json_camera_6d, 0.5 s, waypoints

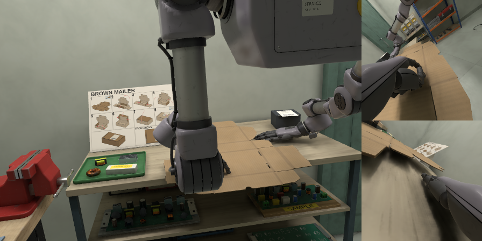R 429 138 1189, -26 89 38, -88 -38 29, 29, tips 54 105 75, 30 143 97, 5 153 102, -20 144 97, -44 122 86. L 102 193 912, 23 93 29, -93 29 -21, 0, tips 33 -78 95, 27 -111 121, 5 -40 64, -11 -37 59, -27 -36 54. Base. Camera 1268, -8 -97 -25
{"right": {"position": [0.429, 0.138, 1.189], "rotation": [-0.406, 0.261, -0.876, -0.877, -0.379, 0.294], "gripper": 0.029, "thumb": [0.054, 0.105, 0.075], "index": [0.030, 0.143, 0.097], "middle": [0.005, 0.153, 0.102], "ring": [-0.020, 0.144, 0.097], "little": [-0.044, 0.122, 0.086]}, "left": {"position": [0.102, 0.193, 0.912], "rotation": [0.278, 0.218, -0.936, -0.933, 0.294, -0.208], "gripper": 0.000, "thumb": [0.033, -0.078, 0.095], "index": [0.027, -0.111, 0.121], "middle": [0.005, -0.040, 0.064], "ring": [-0.011, -0.037, 0.059], "little": [-0.027, -0.036, 0.054]}, "base": [0.000, 0.000, 0.000]}

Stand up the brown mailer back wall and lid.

{"right": {"position": [0.357, 0.144, 1.189], "rotation": [-0.272, 0.262, -0.926, -0.922, -0.346, 0.173], "gripper": 0.029, "thumb": [0.056, 0.104, 0.074], "index": [0.030, 0.143, 0.097], "middle": [0.005, 0.154, 0.102], "ring": [-0.020, 0.144, 0.098], "little": [-0.044, 0.122, 0.086]}, "left": {"position": [0.101, 0.192, 0.912], "rotation": [0.280, 0.217, -0.935, -0.934, 0.288, -0.213], "gripper": 0.000, "thumb": [0.033, -0.078, 0.095], "index": [0.026, -0.110, 0.121], "middle": [0.005, -0.040, 0.064], "ring": [-0.011, -0.037, 0.060], "little": [-0.026, -0.036, 0.055]}, "base": [0.000, 0.000, 0.000]}
